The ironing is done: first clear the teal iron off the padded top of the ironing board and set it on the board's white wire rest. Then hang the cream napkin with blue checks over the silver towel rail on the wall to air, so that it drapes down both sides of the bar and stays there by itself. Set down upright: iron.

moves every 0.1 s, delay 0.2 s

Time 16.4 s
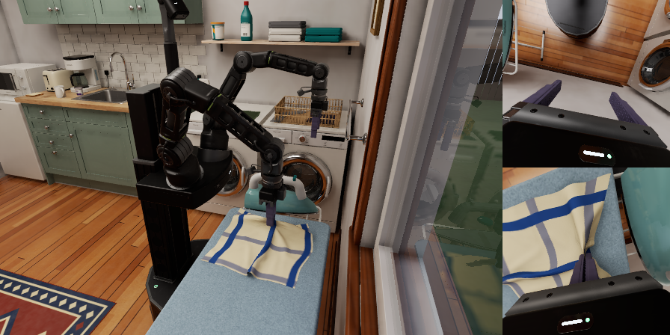C526 R515658459500600500537500593002e445548479 L572620581500600500529500596110e492545607

R505454495491492495500 L501499541
R505458494489490494500 L501500540
R506462493487489493500 L501500540
R507464493487489493500 L501499539
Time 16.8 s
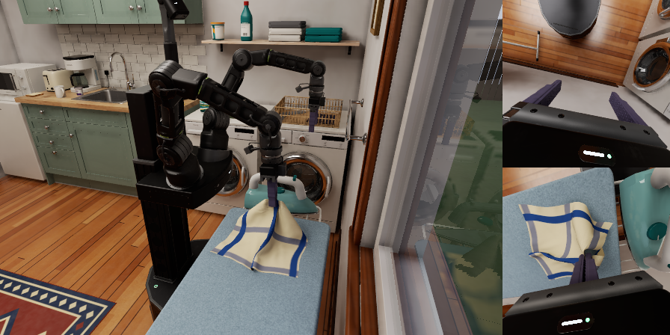C526 R517637457507599489528508596002e435543484 L572620599500600500529500596110e489544614

R507464493487489493500 L500499534
R507464493487489493500 L500499524
R507464493487489493500 L499499513
R507464493487489492500 L499499505
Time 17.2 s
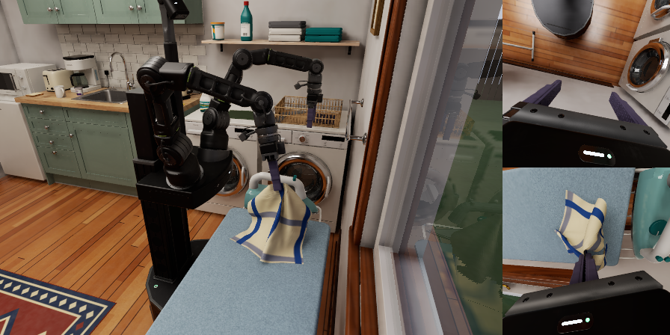C526 R520621454521594472513525596002e425541488 L573620615500600500529500596110e489544620

R507463494488489492500
R506463494488489493500
R507463494487489493500 L499500500
R507463494487489493500
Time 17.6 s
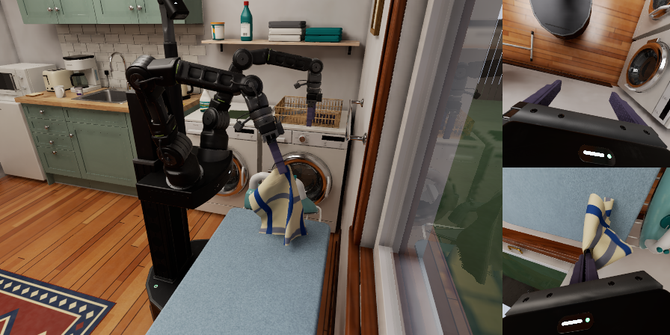C526 R524605452537584460501543590002e416540491 L573620617500600500529500596110e489545621

R506463495487490493500
R505466496489491493500
R505473496491492494500
R503483497494495496500
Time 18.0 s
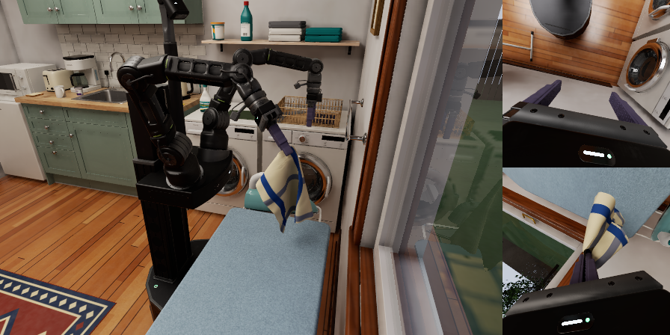C526 R527589449553571452492560580002e408541494 L573620617500600500529500596110e489545621

R500491499497498498500
R499496500
hold
hold
